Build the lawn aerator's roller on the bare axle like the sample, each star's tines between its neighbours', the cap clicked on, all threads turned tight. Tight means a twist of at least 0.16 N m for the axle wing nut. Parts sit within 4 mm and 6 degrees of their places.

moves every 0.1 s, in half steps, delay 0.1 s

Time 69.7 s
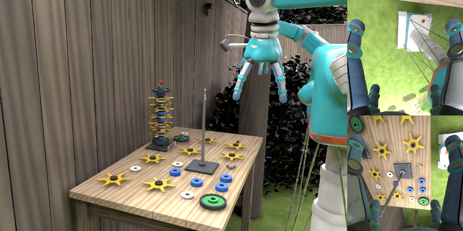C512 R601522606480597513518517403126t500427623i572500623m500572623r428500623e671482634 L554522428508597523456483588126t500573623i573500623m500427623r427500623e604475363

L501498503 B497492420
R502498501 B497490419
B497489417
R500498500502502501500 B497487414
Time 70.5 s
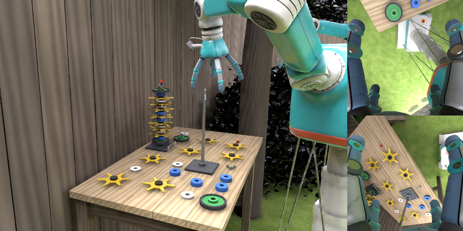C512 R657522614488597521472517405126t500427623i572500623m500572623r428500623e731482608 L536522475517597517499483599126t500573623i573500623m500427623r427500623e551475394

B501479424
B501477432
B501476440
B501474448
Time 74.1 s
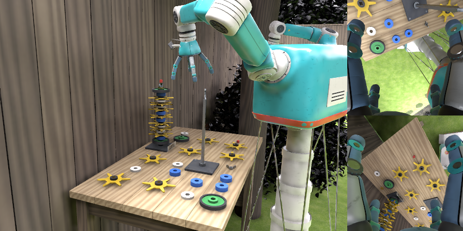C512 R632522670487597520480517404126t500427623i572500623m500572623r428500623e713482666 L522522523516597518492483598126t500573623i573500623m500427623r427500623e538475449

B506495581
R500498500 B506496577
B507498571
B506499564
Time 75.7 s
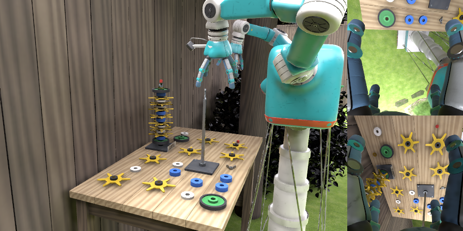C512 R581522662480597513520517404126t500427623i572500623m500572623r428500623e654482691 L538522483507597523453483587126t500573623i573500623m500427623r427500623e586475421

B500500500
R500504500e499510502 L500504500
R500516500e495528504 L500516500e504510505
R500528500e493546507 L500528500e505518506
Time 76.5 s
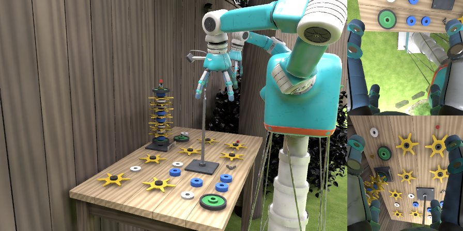C512 R581533662480597513520517403126t500427623i572500623m500572623r428500623e652494693 L538533483507597523453483587126t500573623i573500623m500427623r427500623e588481422

R500538500e495546504 L500536500e502532504
R500536500e495544504 L501534498e502532504
R500532500e496542502 L503532499e504530505
R501534498e496544502 L502536501e503530507
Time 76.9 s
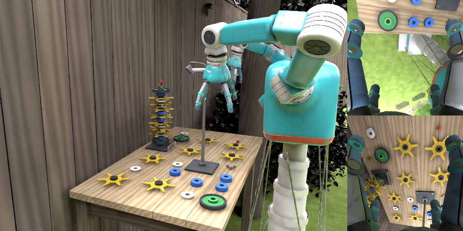C512 R581541662480597513520517403126t500427623i572500623m500572623r428500623e651505693 L538541483507597523453483587126t500573623i573500623m500427623r427500623e588488423

R503538499e496546502 L500538500e503532507
R502534501e495544504 L501534498e503532507
R500534500e495544504 L501534498e504532505
R501534498e493542503 L502534501e503532507
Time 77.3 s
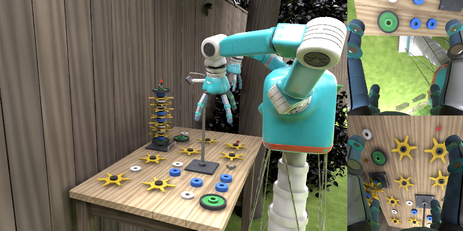C512 R581550662480597513520517403126t500427623i572500623m500572623r428500623e651514694 L538550483507597523453483587126t500573623i573500623m500427623r427500623e589494424

R501538498e495546504 L502536501e503532507
R500534500e495544504 L501534498e503532507
R502532501e493544503 L501532498e504532508
R503526499e493546503 L501528498e504532508
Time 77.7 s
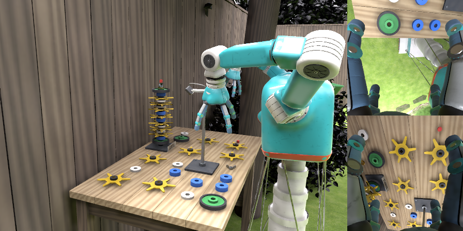C512 R581558662480597513520517403126t500427623i572500623m500572623r428500623e649524695 L538558483507597523453483587126t500573623i573500623m500427623r427500623e590502425

R503518499e491540503 L503520499e505528506
R500508500e493524503 Le504514505
R500500500e497508501
Re500500500
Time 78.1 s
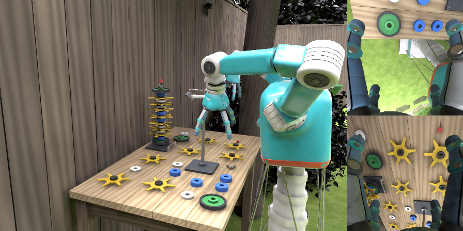C512 R581562662480597513520517403126t500427623i572500623m500572623r428500623e648532695 L538562483507597523453483587126t500573623i573500623m500427623r427500623e592507426

hold
hold
hold
Re507490497
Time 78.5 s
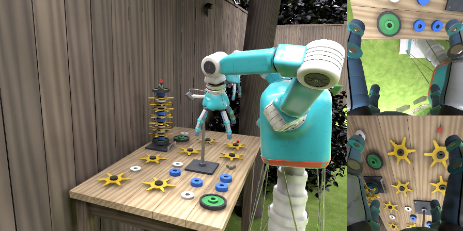C512 R581562662480597513520517403126t500427623i572500623m500572623r428500623e648532695 L539562483507597523453483587126t500573623i573500623m500427623r427500623e592507426

Re513478495
R501498498e513472492
Re516470491
Re516472491
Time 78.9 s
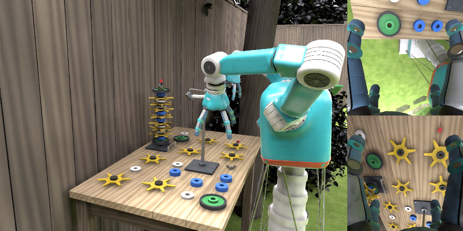C512 R581562662480597513520517404126t500427623i572500623m500572623r428500623e650528694 L539562483507597523453483587126t500573623i573500623m500427623r427500623e592507426

R503498499e513476492
Re510478492
Re510480492
Re508480491
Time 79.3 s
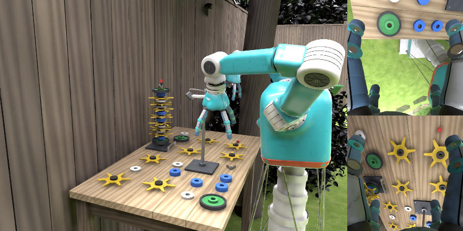C512 R581562662480597513520517404126t500427623i572500623m500572623r428500623e653523693 L539562483507597523453483587126t500573623i573500623m500427623r427500623e592507426

Re507482493
hold
hold
hold
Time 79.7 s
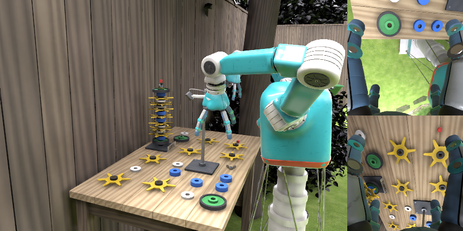C512 R581562662480597513520517404126t500427623i572500623m500572623r428500623e654519691 L539562483507597523453483587126t500573623i573500623m500427623r427500623e592507426

hold
Rt500491495i495500500m500495500r490500495
Ri493500501m500479505
Rt500492496i492500502m500478505r492500496
Ri491500501m500478503
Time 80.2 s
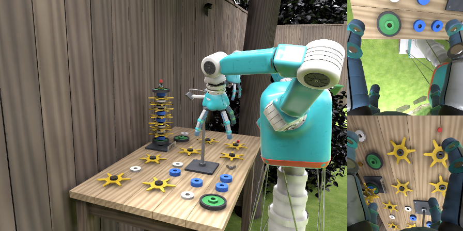C512 R581562662480597513520517404126t500420619i567500624m500562626r420500620e654519691 L539562483507597523453483587126t500573623i573500623m500427623r427500623e592507426

Ri491500501m500478501
Ri493500500m500478499
Ri493500500m500479498
Ri493500499m500479496
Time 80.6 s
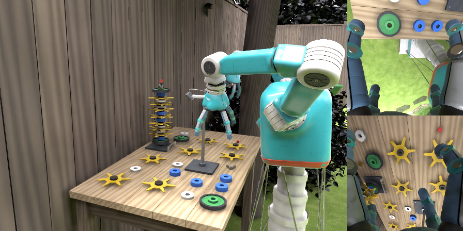C512 R581562662480597513520517404105t500418618i558500625m500537628r419500619e654519691 L539562483507597523453483587126t500573623i573500623m500427623r427500623e592507426

Ri493500499m500480494
Ri494500499m500480493
Ri496500499m500481492
Ri497500499m500482490
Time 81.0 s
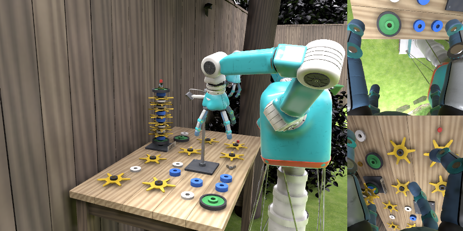C512 R581562662480597513520517404082t500418619i550500624m500514621r419500619e654519691 L539562483507597523453483587126t500573623i573500623m500427623r427500623e592507426

R497502501500498500500m500483489
R472528505498488499500m500484488e484500502
R447554510498476496500m500486487
R434564511498472496500m500487486
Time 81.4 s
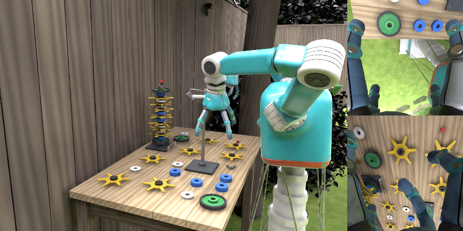C512 R577566663480597511526516405063t500418618i548500623m500494609r419500619e653519691 L539562483507597523453483587126t500573623i573500623m500427623r427500623e592507426

R433566513498472496500m500490487
R435566514498470496500t500499500m500493489
R433566513498470496500m500496491
R434566511499472497500m500498492
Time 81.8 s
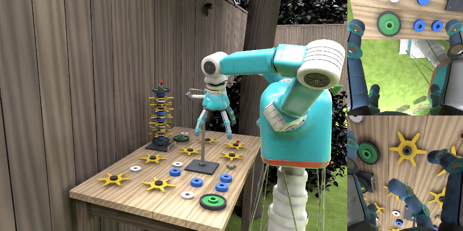C512 R562582666482598505548513413052t500417618i548500623m500482595r419500619e640524693 L539562483507597523453483587126t500573623i573500623m500427623r427500623e592507426

R434566511499472497500m500500493
R435566514499470497500m500500494
R435566514499470497500m500501494
R434566511499472497500m500501494
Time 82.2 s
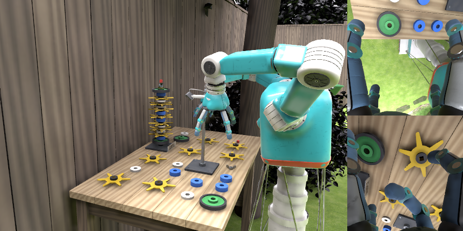C512 R547597669484599501566511426051t500417618i548500623m500482586r419500619e626532692 L539562483507597523453483587126t500573623i573500623m500427623r427500623e592507426

R434564511499472497500m500501494e433540478
R433564513501470496500e433538471
R439560512502472497500
R462538506501484498500m500500499
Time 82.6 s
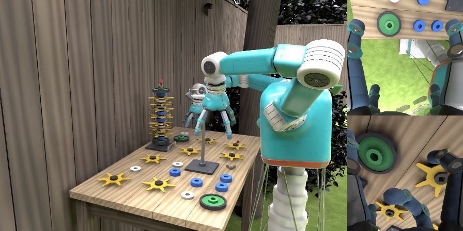C512 R533612672488599497581508442052t500417618i548500623m500483580r419500619e611541687 L539562483507597523453483587126t500573623i573500623m500427623r427500623e592507426

R489510502
R502496501501500503500
hold
hold
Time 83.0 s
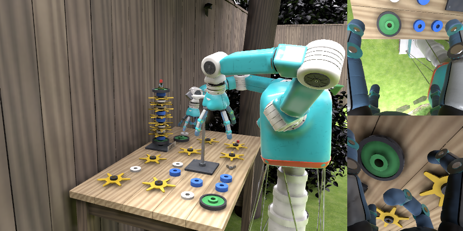C512 R530616672488599497584508446053t500417618i548500623m500483580r419500619e606545684 L539562483507597523453483587126t500573623i573500623m500427623r427500623e592507426

R501496498
R501496498
Ri484500500
Ri492500504
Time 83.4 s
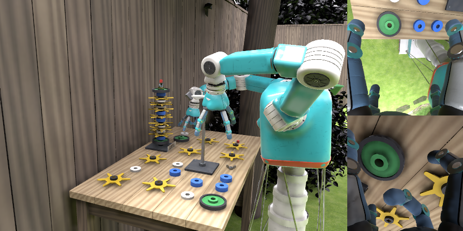C512 R530616672488599497584509446053t500417618i548500623m500483580r419500619e606545685 L539562483507597523453483587126t500573623i573500623m500427623r427500623e592507426

Ri482500499
Ri480500495
Ri480500495
Ri481500493
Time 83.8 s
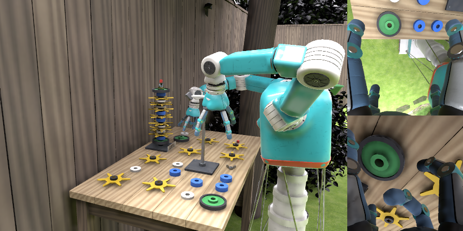C512 R530616672488599497584509446053t500417618i527500622m500483580r419500619e606545685 L538562483507597523453483587126t500573623i573500623m500427623r427500623e592507426

Ri483500493
Ri484500492
Rt500500499i486500493
Ri487500494
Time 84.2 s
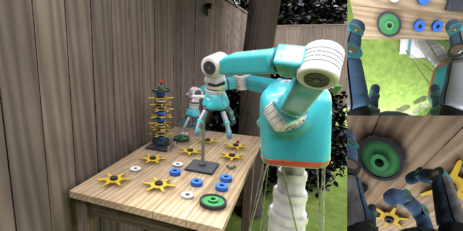C512 R530616672488599497584509446052t500417618i508500614m500483580r419500619e606545685 L538562483507597523453483587126t500573623i573500623m500427623r427500623e592507426

Ri488500494
Ri488500493
Ri489500493
R500516500i494500496
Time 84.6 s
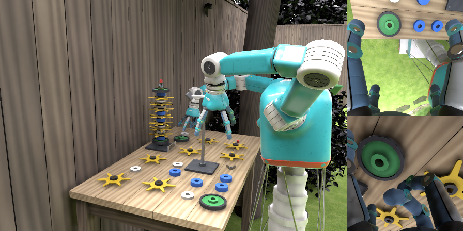C512 R530616672488599497584509446052t500417617i494500607m500483580r419500619e606545685 L538562483507597523453483587126t500573623i573500623m500427623r427500623e592507426

R497552501i496500497
R496572502
R499566502
R500544500
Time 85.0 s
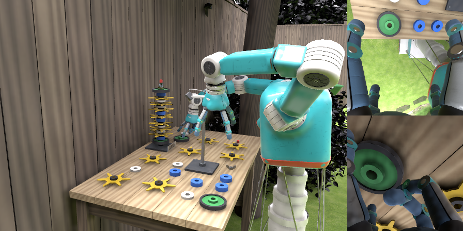C512 R529628672488599497584508446052t500417617i489500604m500483579r419500619e604550684 L538562483507597523453483587126t500573623i573500623m500427623r427500623e592507426

R501518498
hold
hold
R502496501
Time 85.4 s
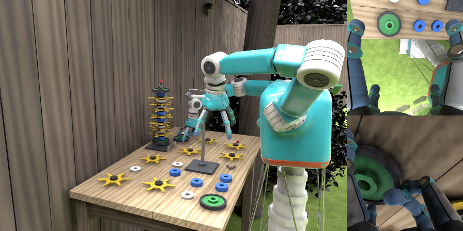C512 R529632672488599497584509446052t500417617i489500604m500482579r419500619e603554683 L538562483507597523453483587126t500573623i573500623m500427623r427500623e592507426

hold
hold
hold
hold
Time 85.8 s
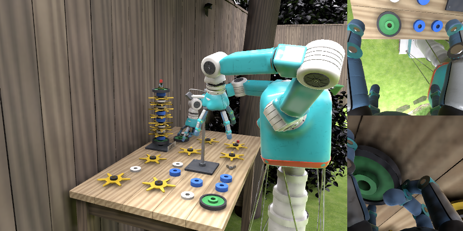C512 R529632672488599497584509446052t500417617i489500604m500482579r419500619e603554683 L538562483507597523453483587126t500573623i573500623m500427623r427500623e592507426

Rt500514506r506500503
Rr509500504
hold
R500498500t500506502r508500503
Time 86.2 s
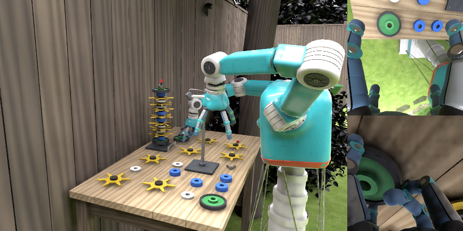C512 R529632672488599497584509446042t500427622i489500604m500482579r422500621e603553683 L538562483507597523453483587126t500573623i573500623m500427623r427500623e592507426

Rt500506502r511500504
hold
R502498501t500506502
hold
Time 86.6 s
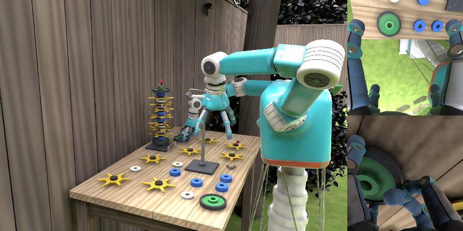C512 R529632672488599497584509446042t500427622i489500604m500482579r424500621e603553683 L539562483507597523453483587126t500573623i573500623m500427623r427500623e592507426

Rt500507502
hold
hold
hold
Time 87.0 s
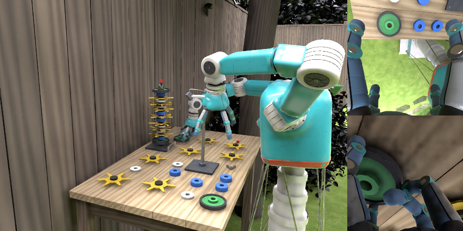C512 R529632673488599497584509446041t500428622i489500604m500482579r423500621e603553683 L539562483507597523453483587126t500573623i573500623m500427623r427500623e592507426

hold
R501500498
hold
hold
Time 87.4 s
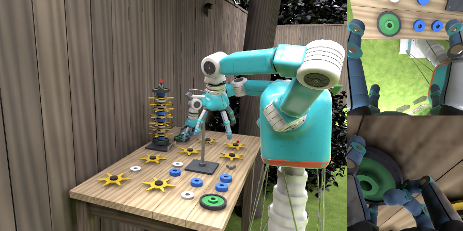C512 R529632673488599497584509446041t500428622i489500604m500482579r423500621e603554683 L539562483507597523453483587126t500573623i573500623m500427623r427500623e592507426

hold
R502456497
R503412492500498500500
R503394478500494500500
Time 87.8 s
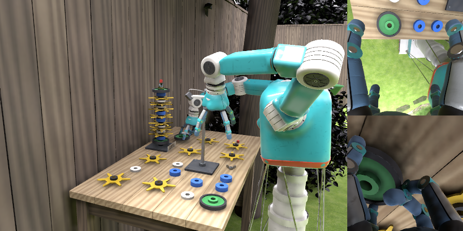C512 R529626672488599497584509446041t500428622i489500604m500482579r423500621e604552683 L538562483507597523453483587126t500573623i573500623m500427623r427500623e592507426

R510402463501492498500
R511404452500490500500
R513410446500488500500
R512410443500486500500
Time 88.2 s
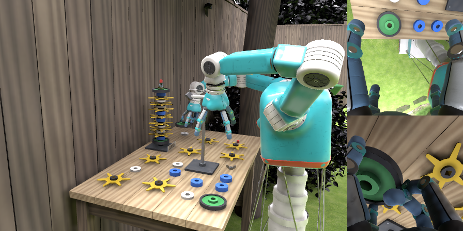C512 R531605664488599497587509452041t500428622i489500604m500482579r423500621e606541684 L538562483507597523453483587126t500573623i573500623m500427623r427500623e592507426

R512412443500486500500
R512412443500488500500
R514412444498488499500e494456484
R512412443500488500500e494454481
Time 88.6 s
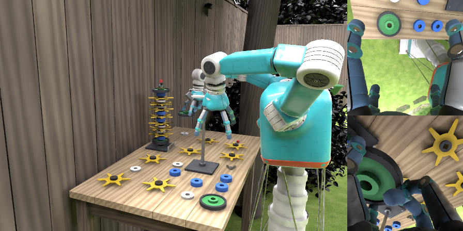C512 R533586651488599496592509461041t500428622i489500604m500482579r423500621e606531682 L538562483507597523453483587126t500573623i573500623m500427623r427500623e592507426

R512412443500486500500e491454477
R512414443500486500500
R511412445500488500500
R511410445500488500500
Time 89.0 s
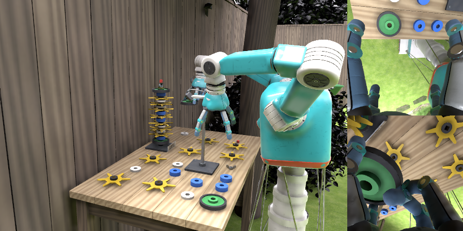C512 R536567638489599494595509470041t500428622i489500604m500482579r423500621e605521678 L538562483507597523453483587126t500573623i573500623m500427623r427500623e592507426

R512412443500488500500
R514416440500488500500
R514418437500486500500
R515424432500484500500
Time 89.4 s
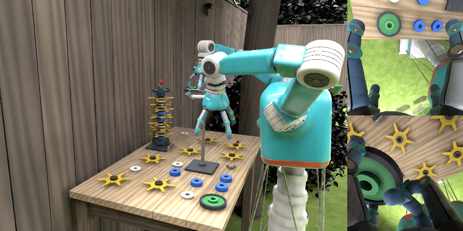C512 R538548625489599494597509480041t500428622i489500604m500482579r423500621e602513671 L538562483507597523453483587126t500573623i573500623m500427623r427500623e592507426

R516430426500484500500
R518438418500482500500
R518448413500480500500
R520458407500480500500
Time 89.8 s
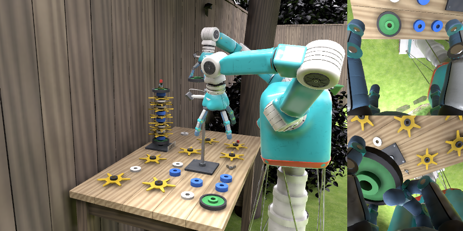C512 R542534608491599492599509493041t500428622i489500604m500482579r423500621e598505660 L538562483507597523453483587126t500573623i573500623m500427623r427500623e592507426

R520468403500478500500
R519478401500478500500
R520488400500478500500
R522496401500478500500
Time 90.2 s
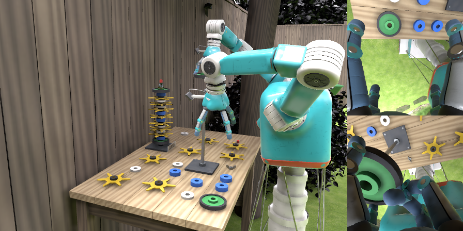C512 R546528586492599491599508510041t500428622i489500604m500482579r423500621e593500646 L538562483507597523453483587126t500573623i573500623m500427623r427500623e592507426

R520500407497480501500
R512500443497488501500
R505498482500496500500
hold
